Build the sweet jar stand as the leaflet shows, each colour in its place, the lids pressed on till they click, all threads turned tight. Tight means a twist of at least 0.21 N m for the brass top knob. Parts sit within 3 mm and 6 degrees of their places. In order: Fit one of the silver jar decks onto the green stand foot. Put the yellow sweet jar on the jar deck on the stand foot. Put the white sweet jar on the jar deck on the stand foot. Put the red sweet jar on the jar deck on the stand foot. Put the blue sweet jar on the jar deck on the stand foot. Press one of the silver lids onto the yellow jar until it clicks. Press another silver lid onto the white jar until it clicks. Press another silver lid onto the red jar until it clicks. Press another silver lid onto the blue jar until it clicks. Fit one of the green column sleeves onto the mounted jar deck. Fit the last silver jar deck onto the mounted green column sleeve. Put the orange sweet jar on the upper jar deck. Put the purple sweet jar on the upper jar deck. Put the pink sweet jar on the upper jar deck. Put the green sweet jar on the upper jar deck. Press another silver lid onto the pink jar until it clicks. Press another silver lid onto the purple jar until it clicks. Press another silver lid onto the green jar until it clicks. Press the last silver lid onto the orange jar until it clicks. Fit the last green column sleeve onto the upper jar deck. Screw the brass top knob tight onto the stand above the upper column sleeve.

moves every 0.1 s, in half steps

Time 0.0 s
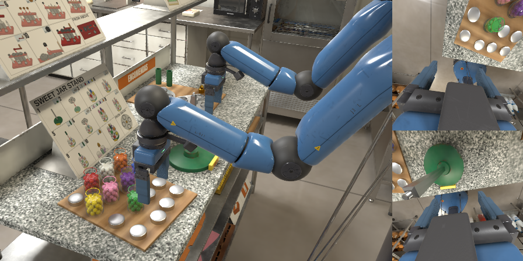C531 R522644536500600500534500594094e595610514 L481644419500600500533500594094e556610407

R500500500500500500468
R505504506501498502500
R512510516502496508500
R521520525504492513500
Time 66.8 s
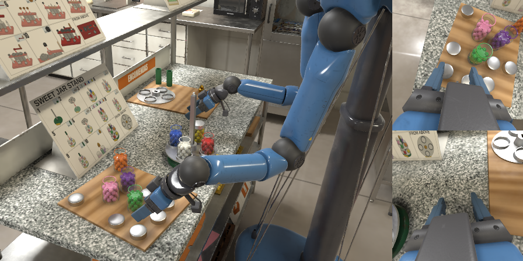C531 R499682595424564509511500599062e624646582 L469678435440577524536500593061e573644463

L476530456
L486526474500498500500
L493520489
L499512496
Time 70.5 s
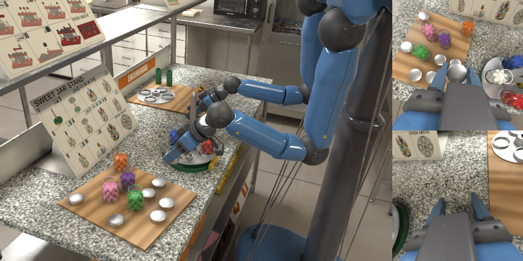C531 R499682596424564509511500599062e624646582 L487661484440577522535501594047e596647476

L523476591
L523478591
L522480585
L519486576
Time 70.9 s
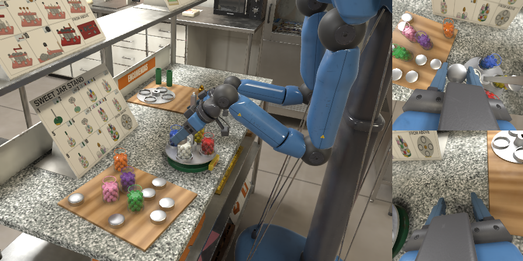C531 R499682596424564509511500599062e624646582 L492657504439577522535501594047e597647476

L516496562
L513508548
L507516529
L503518514
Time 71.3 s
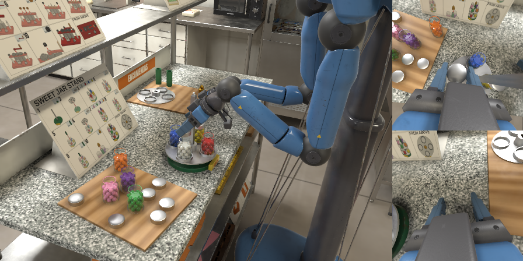C531 R499682596424564509511500599062e624646582 L495658515439576522535501594047e597647476

L503512503
hold
hold
hold
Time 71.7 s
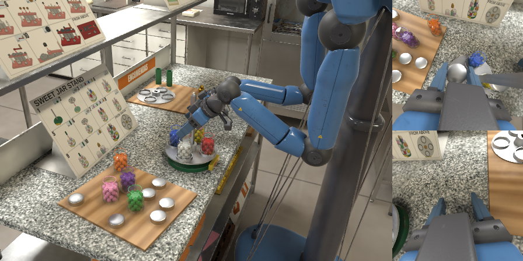C531 R499682595424564509511500599062e624646582 L495659516440576522535500594047e598647475

L500508500
L500518500502500498500
L502522500
L502520498500500500500
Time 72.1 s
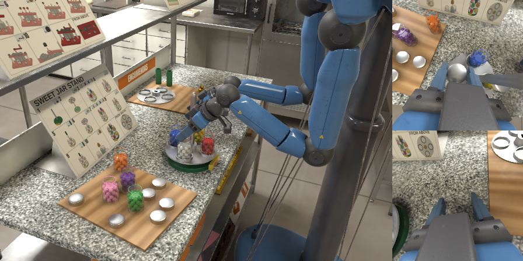C531 R499682596424564509511500599062e624646582 L495663516440577523535500594047e599647475

L500520500
L500522500
L502526500
L500520500
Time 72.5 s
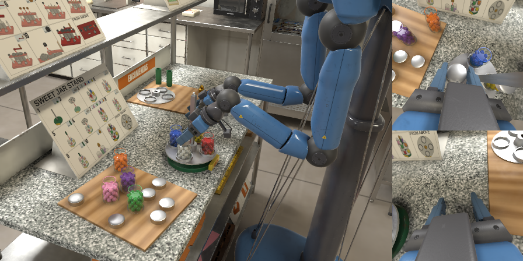C531 R500682595424564509511500599062e624646582 L495666516439576523535500594047e601647474

L500520500
hold
hold
L500508502
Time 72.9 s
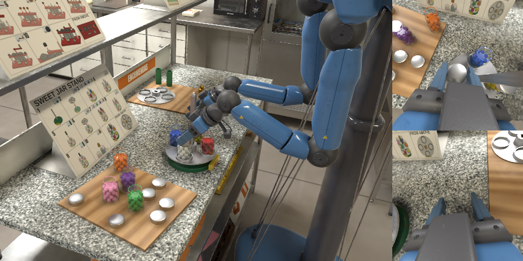C531 R500682595424564509511500599062e624646582 L495666515439576523535500594047e602647474

L500500502499500496514
L500498500
hold
hold
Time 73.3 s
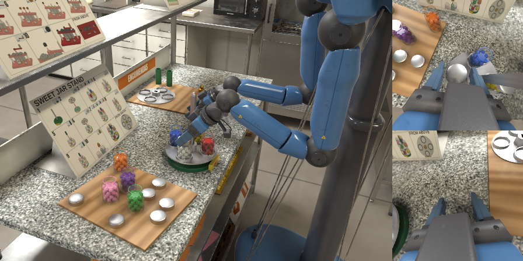C531 R499682596424564509511500599062e624646582 L495666516440577523535500594061e601647474

L500496502
L500482500
L502466498
L504460491500504498500
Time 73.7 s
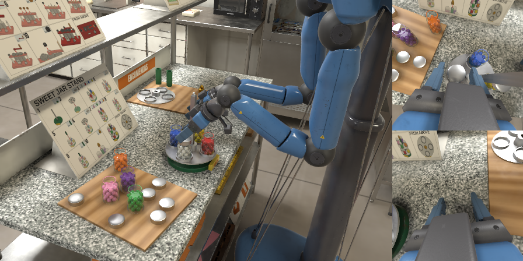C531 R499682596424564509511500599062e624646582 L495661515440577523536500593061e600647475

L504460481498508498500
L500470465498512498500
L495486452499518496500
L492502436499524494500
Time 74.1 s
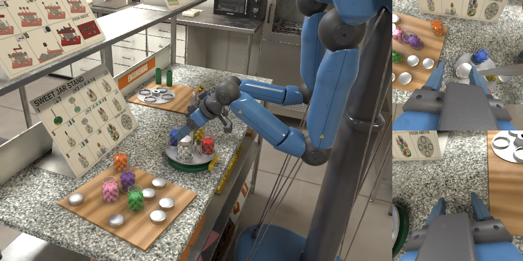C531 R499682596424564509511500599062e624646582 L495656506445578529547500589061e597647476

L489516427497530495500
L487526423495532495500
L482532422495532495500
L482540422495532495500
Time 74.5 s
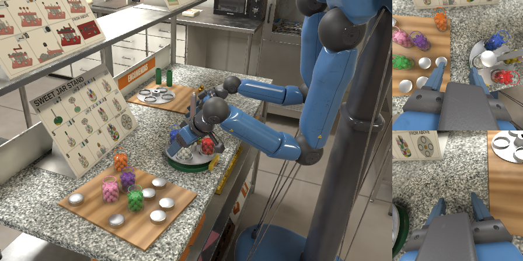C531 R499682596424564509511500599062e624646582 L492662489457581539567500574061e591647476

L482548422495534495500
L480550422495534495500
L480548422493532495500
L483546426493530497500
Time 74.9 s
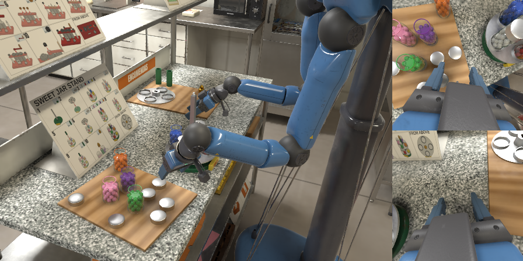C531 R499682595424564509511500599062e624646582 L488673472471584546584499555061e579646471

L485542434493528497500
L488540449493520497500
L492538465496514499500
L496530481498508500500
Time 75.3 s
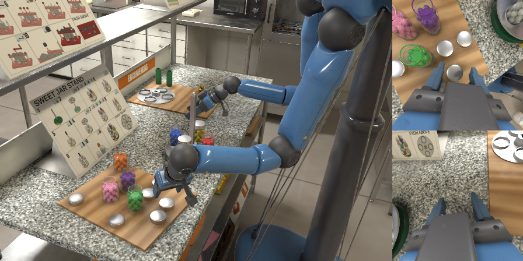C531 R499682595424564509511500599062e624646582 L485682462479585548591499542061e571643466

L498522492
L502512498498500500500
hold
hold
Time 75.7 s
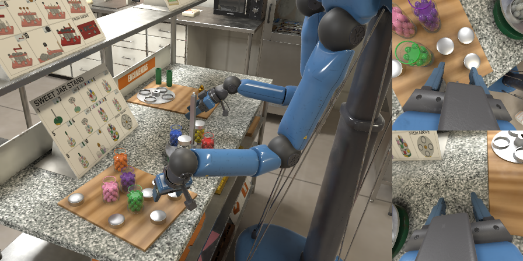C531 R499682596424564509511500599062e624646582 L485684461479586547591500541061e571643466

hold
hold
hold
L507492511
L513484522
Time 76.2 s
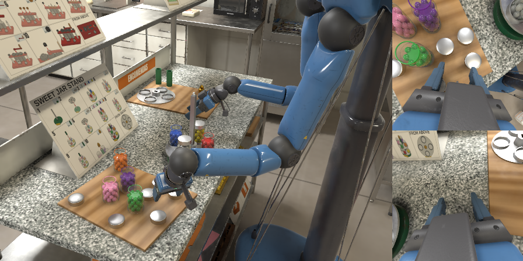C531 R499682595424564509511500599062e624646582 L486684462479586547591500541061e571643466

L518486535
L520492545
L518500545
L515506540
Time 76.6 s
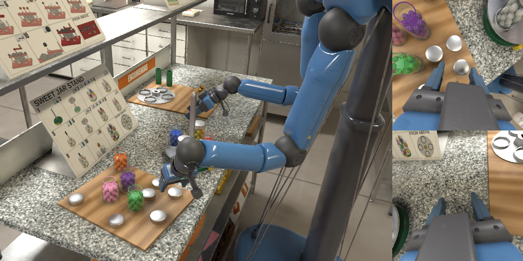C531 R499682596424564509511500599062e624646582 L490682471479586547591500541061e577645470

L510512526
L503514514
hold
hold
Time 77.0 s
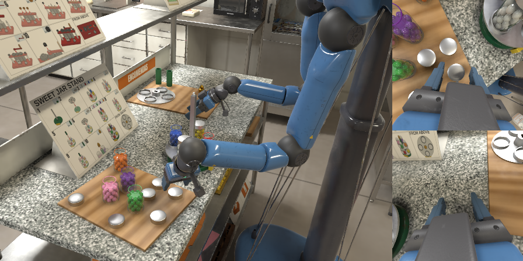C531 R499682596424564509511500599062e624646582 L491685475479586547591500541061e579646471

hold
L500514500
L502530500
L502530500
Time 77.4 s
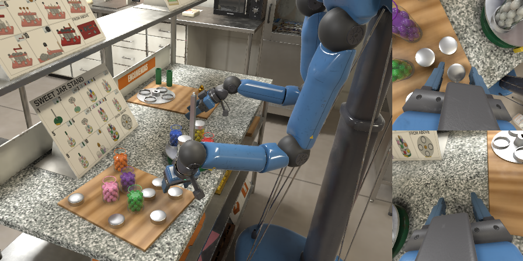C531 R499682596424564509511500599062e624646582 L491688475479586547591500541061e580646471

L500524500
L500514500
hold
hold
L500498500500500500460
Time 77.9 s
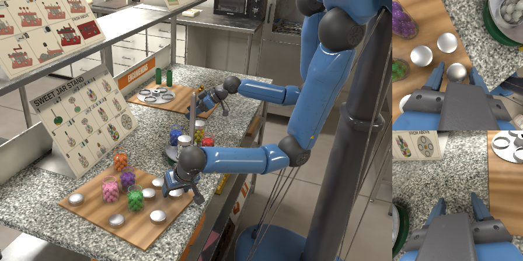C531 R499682596424564509511500599062e624646582 L491691475479586547591500541061e580646471

L500500500500502500460
L500500500500500500460
hold
L500498500500500500500
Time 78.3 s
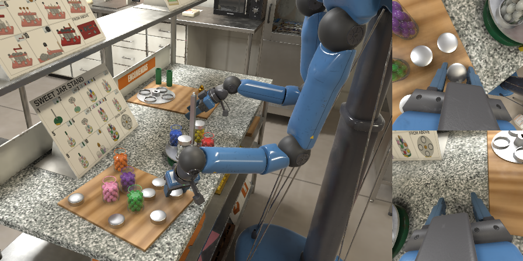C531 R499682595424564509511500599062e624646582 L491691475479586547591500541047e580646471

L500498500500500500460
L500496500500500500490
L500482500500500500490
L502462502500500500490
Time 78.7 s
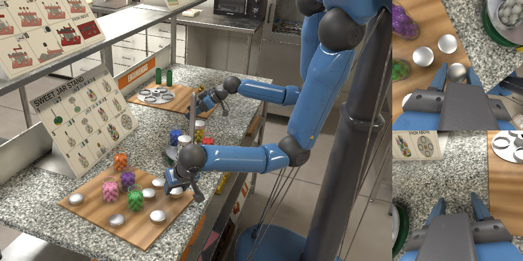C531 R499682595424564509511500599062e624646582 L491688475479586547591500541047e580646471

L509450512500498500500
L516446527500494500500
L529446547500490500500
L541448562502486500500
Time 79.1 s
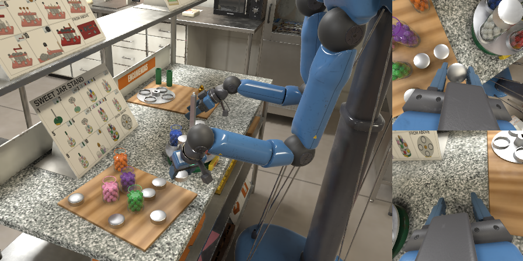C531 R499682595424564509511500599062e624646582 L496676482476586545588500547047e584647473

L547446569502484500500
L547446571502484500500
L548448573502484500500
L548450573502482500500
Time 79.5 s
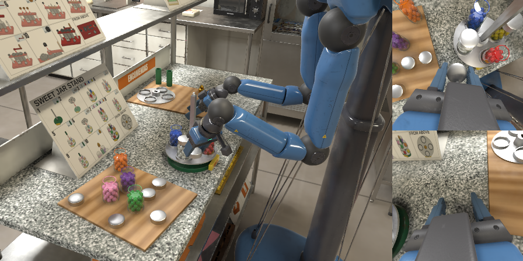C531 R499682596424564509511500599062e624646582 L507665498470586542581500558047e596647476

L543454578502482500500
L538460584502484500500
L531468581502484500500
L525478574502486500500
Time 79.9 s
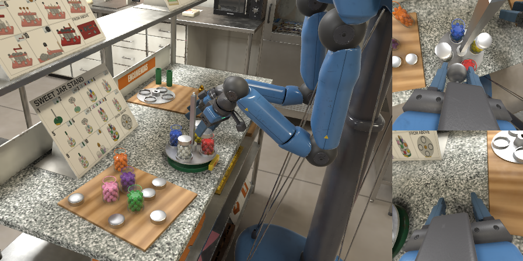C531 R499682596424564509511500599062e624646582 L514656516464586537573500569047e601647475

L518494561500490498500
L511506547500492500500
L506516527
L505520511502498500500
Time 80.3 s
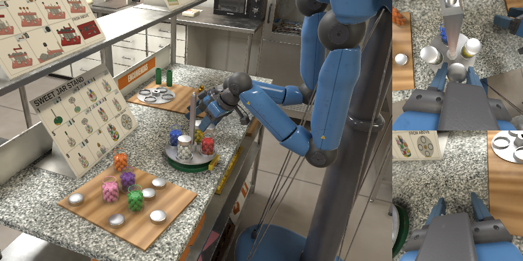C531 R499682596424564509511500599062e624646582 L517658525463586535569500572047e601647474

L501512504
L500504500
hold
hold
L500508500
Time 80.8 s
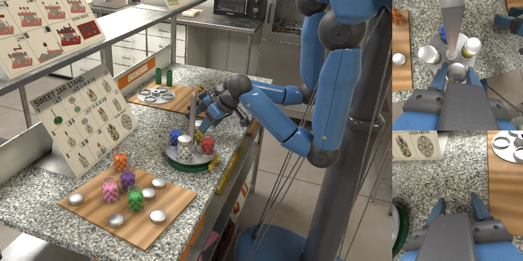C531 R499682596424564509511500599062e624646582 L517660525463586536569500573047e602647473

L502518500
L502522500
L500522500
L500522500
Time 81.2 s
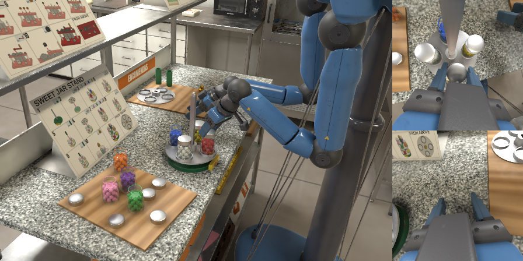C531 R499682596424564509511500599062e624646582 L517663525463586536569500573047e604647472

L500520500
L500520500
L502518500
L500520500
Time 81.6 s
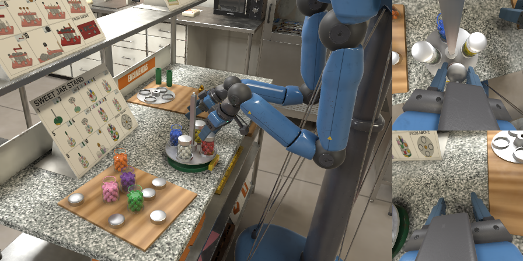C531 R500681595424564509511500599062e624646582 L517667525462585536569500573047e606647471

hold
hold
hold
L498504500
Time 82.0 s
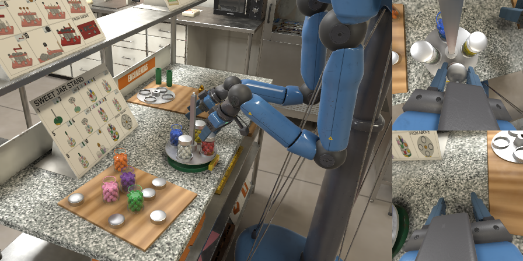C531 R500682595424564509511500599062e624646582 L517667525462585536569500572047e606647471

L498496500498500498514
L498494500
hold
hold
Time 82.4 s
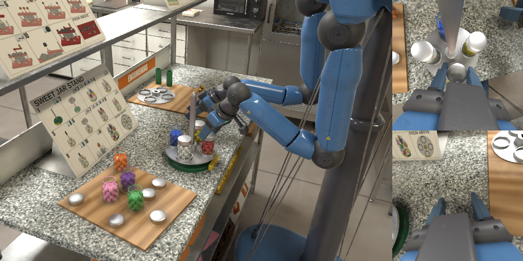C531 R499682596424564509511500599062e624646582 L517667525463586535569500572051e605647472

hold
hold
L500496500
L500482500
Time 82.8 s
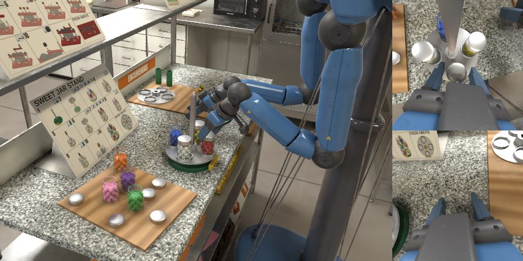C531 R499682596424564509511500599062e624646582 L517666525463586535569500572061e605647472

L500466498
L499460488
L495462477502504502500
L484474458503508503500
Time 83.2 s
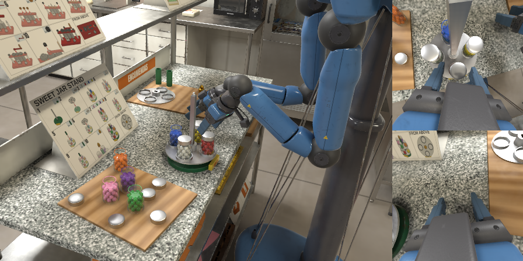C531 R499682596424564509511500599062e624646582 L516658522463585536570500572061e603647473

L476490442503510503500
L469504429505512503500
L463514418505514505500
L460520415505516505500
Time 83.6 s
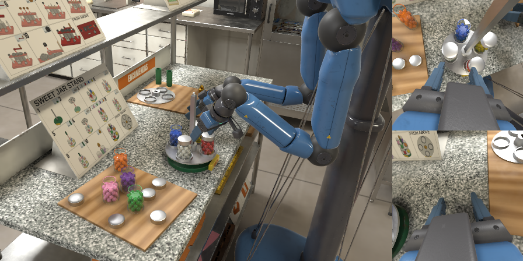C531 R499682596424564509511500599062e624646582 L511658509464583542575499566061e602647476

L458522415505516505500
L458524415506516507500
L460526417506516507500
L460528417507516505500
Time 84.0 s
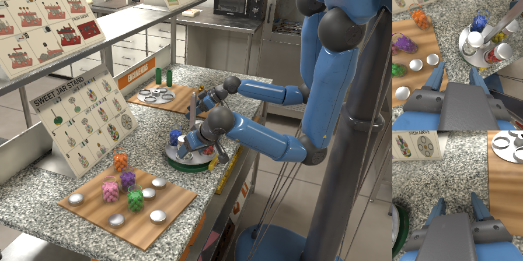C531 R499682596424564509511500599062e624646582 L502663490466579551583500555061e593647476

L460528417507516503500
L460528417505514505500
L462530416505514505500
L462530416507514503500
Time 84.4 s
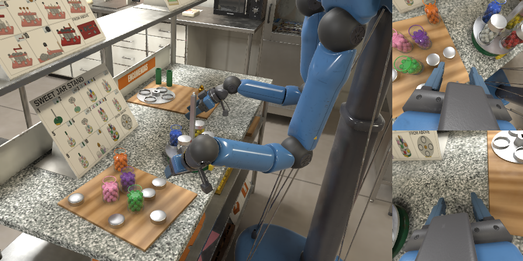C531 R499682595424564509511500599062e624646582 L492670469471574561590500543061e579646468

L461530419507516503500
L460528425507514503500
L462528433505512503500
L469530446503510503500
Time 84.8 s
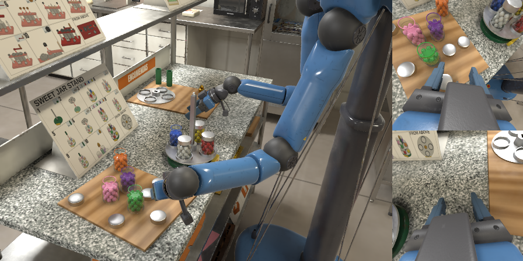C531 R499682595424564509511500599062e624646582 L484677452477569568595500532061e564639456

L477532462502508502500
L487530480
L496522491
L499512496
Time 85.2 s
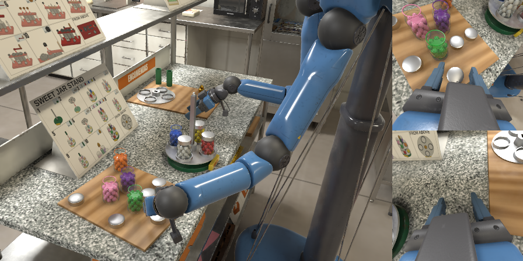C531 R499682595424564509511500599062e624646582 L480683447479568570596500529061e558635451

hold
L500500500500500500500
hold
hold
L500514500
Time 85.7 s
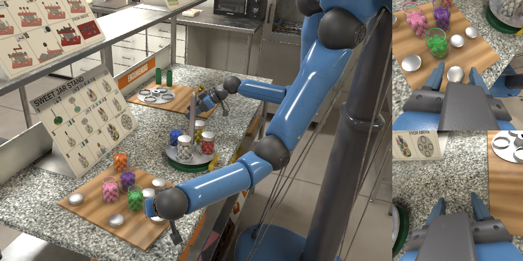C531 R499682595424564509511500599062e624646582 L480684447479568570596500529061e558635451

L500528502
L500530500
L500526500
L500514500
